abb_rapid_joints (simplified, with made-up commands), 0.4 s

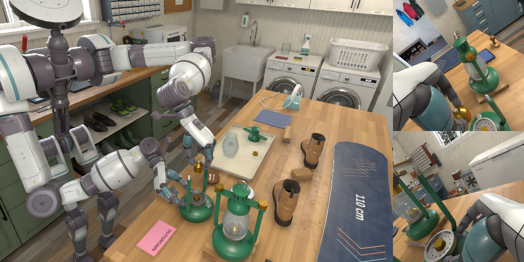R joints 47 8 -59 106 -37 -96 140, 698 99 54, 81 31 -49, 36 -93 0, 32, tips 27 22 153, 25 94 155, 9 54 91. L joints 120 42 -101 110 60 -79 85, 738 119 225, 0 1 -100, -98 -21 0, 14, tips 21 -35 153, 23 -83 154, 9 -55 78. Torso joints 510. Base. Camera 1193 -442 772, -56 66 -50, 75 66 4
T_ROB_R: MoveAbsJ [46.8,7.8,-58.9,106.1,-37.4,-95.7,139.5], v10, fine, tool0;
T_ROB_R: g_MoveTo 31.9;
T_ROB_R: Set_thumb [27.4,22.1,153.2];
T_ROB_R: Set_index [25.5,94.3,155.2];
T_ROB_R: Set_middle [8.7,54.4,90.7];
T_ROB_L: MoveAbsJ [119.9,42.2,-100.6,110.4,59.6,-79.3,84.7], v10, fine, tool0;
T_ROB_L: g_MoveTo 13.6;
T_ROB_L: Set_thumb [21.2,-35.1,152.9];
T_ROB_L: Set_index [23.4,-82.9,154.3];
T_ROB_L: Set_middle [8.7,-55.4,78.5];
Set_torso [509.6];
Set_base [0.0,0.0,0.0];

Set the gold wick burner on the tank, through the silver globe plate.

T_ROB_R: MoveAbsJ [46.7,7.6,-58.5,105.4,-36.2,-95.5,139.4], v30, fine, tool0;
T_ROB_R: g_MoveTo 32.5;
T_ROB_R: Set_thumb [21.0,21.6,153.1];
T_ROB_R: Set_index [21.9,94.5,155.0];
T_ROB_R: Set_middle [8.7,54.4,90.5];
T_ROB_L: MoveAbsJ [114.4,41.6,-103.6,110.0,52.6,-75.7,88.7], v300, fine, tool0;
T_ROB_L: g_MoveTo 0.0;
T_ROB_L: Set_thumb [24.2,-47.1,149.9];
T_ROB_L: Set_index [24.8,-71.9,151.7];
T_ROB_L: Set_middle [8.7,-55.4,78.4];
Set_torso [508.0];
Set_base [0.0,0.1,0.0];
